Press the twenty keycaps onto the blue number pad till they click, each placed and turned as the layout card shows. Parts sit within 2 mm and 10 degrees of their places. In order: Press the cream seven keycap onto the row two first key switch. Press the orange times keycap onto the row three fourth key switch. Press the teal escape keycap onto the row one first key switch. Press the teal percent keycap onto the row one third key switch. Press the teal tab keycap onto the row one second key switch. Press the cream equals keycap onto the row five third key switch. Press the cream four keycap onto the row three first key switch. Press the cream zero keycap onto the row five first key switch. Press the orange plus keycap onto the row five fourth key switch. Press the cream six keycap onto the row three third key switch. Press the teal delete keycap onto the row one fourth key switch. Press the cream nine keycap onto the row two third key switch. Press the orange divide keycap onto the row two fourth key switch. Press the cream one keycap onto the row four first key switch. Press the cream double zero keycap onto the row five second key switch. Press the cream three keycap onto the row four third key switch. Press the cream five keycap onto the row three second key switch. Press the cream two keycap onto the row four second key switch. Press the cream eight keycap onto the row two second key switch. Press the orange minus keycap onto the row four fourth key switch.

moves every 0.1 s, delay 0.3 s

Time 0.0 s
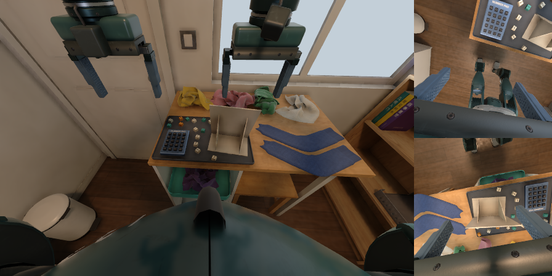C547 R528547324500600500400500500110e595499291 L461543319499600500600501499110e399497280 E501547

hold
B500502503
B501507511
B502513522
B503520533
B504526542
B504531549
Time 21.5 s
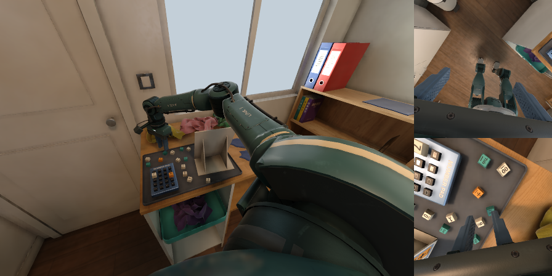C536 R449614382501600499412501548030e514542350 L409547256500600499567501574110e398501183 E452536

hold
R500509500500500501492
R500518500
R500521501
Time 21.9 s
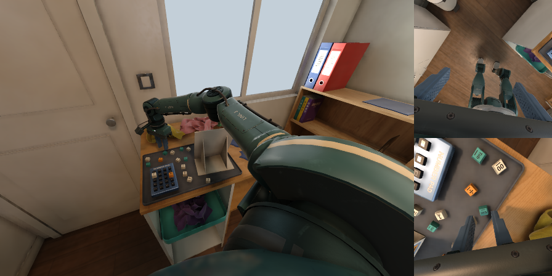C536 R448615383500600500411500545030e512543349 L409547256500600499567501574110e398501183 E452536

R499517500
R500510500
R501504500
R502501499
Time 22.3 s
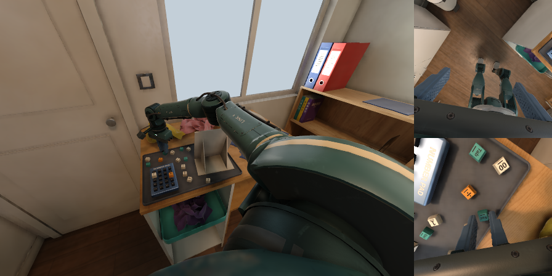C536 R448623383499600500411500545022e511547349 L409547256500600499567501574110e398501183 E452536

R504501498500501500500e504495502
R503501499
R502503499
hold
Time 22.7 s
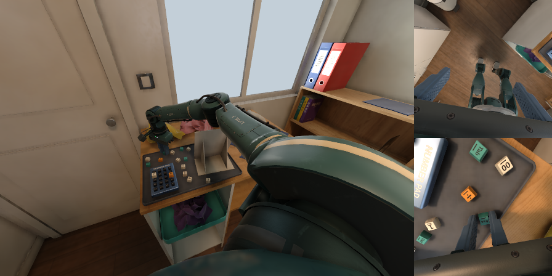C536 R449624383499600500411499546022e512546349 L409546256500600499567501574110e398501183 E452536

R500501500500500500494
hold
hold
hold
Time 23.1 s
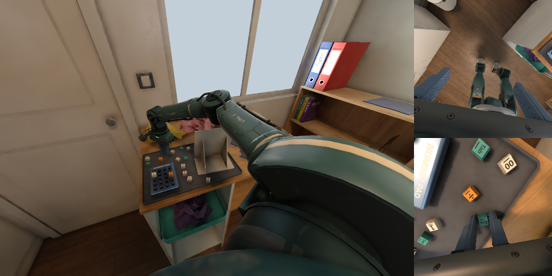C536 R449624383499600500411500546018e512546349 L409546256500600499567501574110e398501183 E452536

R500500500500500500497
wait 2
R500485499500499500500
R499470495500496500500
R498467477500484500500
R497474457500470500500
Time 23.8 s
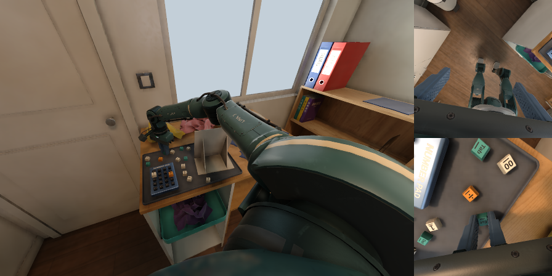C536 R449622383500600500411500546018e513544349 L409546256500600499567501574110e398501183 E452536

R495485442500459499500
R495495438500456499500
R496505445499461499500
R497509458499470500500
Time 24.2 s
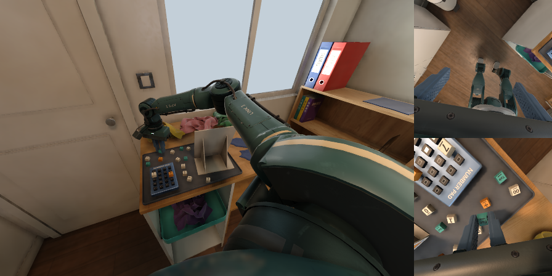C536 R448611367499600500400499509018e519536351 L409546256500600499567501574110e398501183 E452536

R498509475499482500500e495499499
R499505490500493500500e496497499
R499502498e498501500
Re499501500
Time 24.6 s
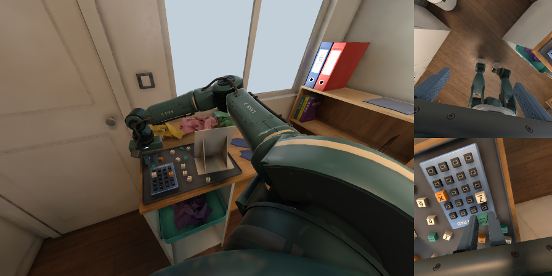C536 R447614349500600500407500464018e519536350 L409546256500600499567501574110e398501183 E452536

R500500500499500500500
R500500500
hold
hold
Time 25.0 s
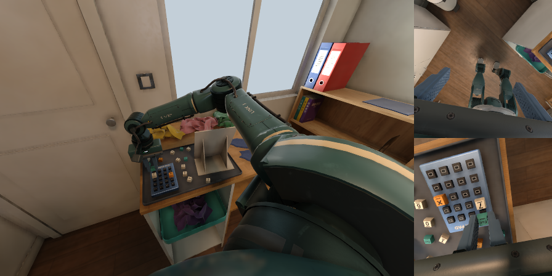C536 R446614348500600500407500464018e518536350 L409547256500600499567501574110e398501183 E452536

hold
R500503500
R500507500
R500508500
R500506500
R500504500
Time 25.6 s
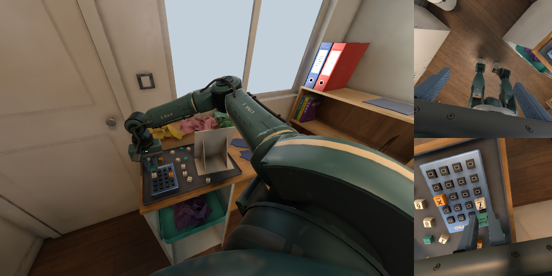C536 R446615348500600500407500464018e518537350 L409547256500600499567501574110e398501183 E452536

R500503500500500500493
R500504500
R500505500
R500505500
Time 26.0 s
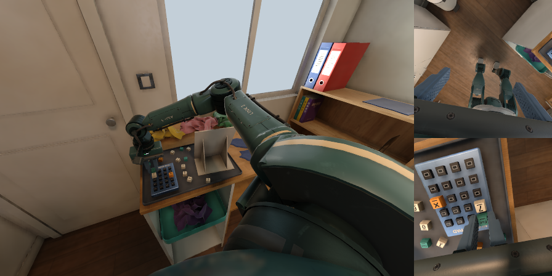C536 R446618348500600500407500464018e518538350 L409547256500600499567501574110e398501183 E452536

R500505500
hold
hold
hold
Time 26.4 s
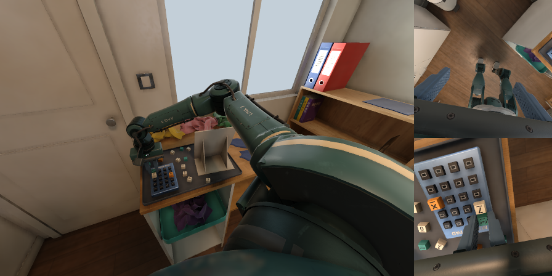C536 R446619349500600500407500464017e517539350 L409546256500600499567501574110e398501183 E452536

R500502500
R500501500500500500514
R500500500500500500513
hold
hold
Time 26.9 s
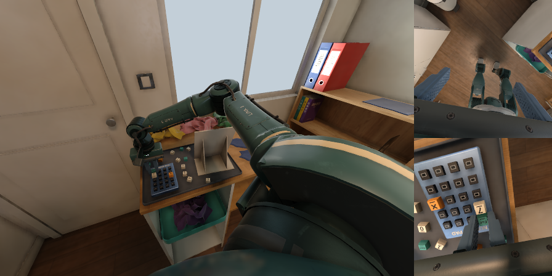C536 R446619348500600500407500464021e517539350 L409547256500600499567501574110e398501183 E452536

R501498501
R501489503500501500500
R504479508500503500500
R513480525500508500500
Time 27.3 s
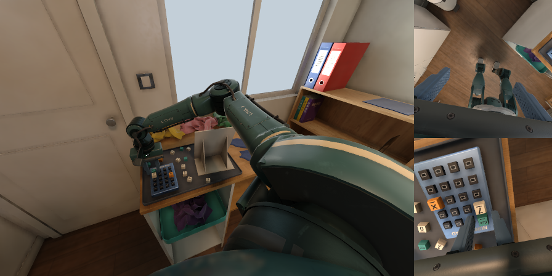C536 R447619349500600500407500464030e518538350 L409546256500600499567501574110e398501183 E452536

R523488543500514500500
R528495554500518500500
R529498557500519500500
R530500556500519500500e515502502
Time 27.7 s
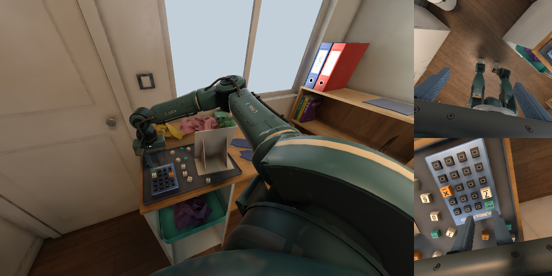C536 R452612359500600500403500475030e524536352 L409547256500600499567501574110e398501183 E452536

R529502554500519500500
R523507544501515500500
R517512532501511500500
R509510518
